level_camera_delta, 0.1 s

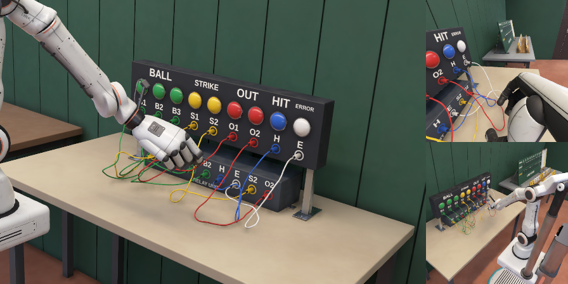R -40 577 1614, 39 77 51, 80 0 -61, 37, tips 21 26 166, 22 107 167, 9 62 105, -14 57 94, -30 56 85. Base. Camera 755, 2 30 95, 100 -7 0

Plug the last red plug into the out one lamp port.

done
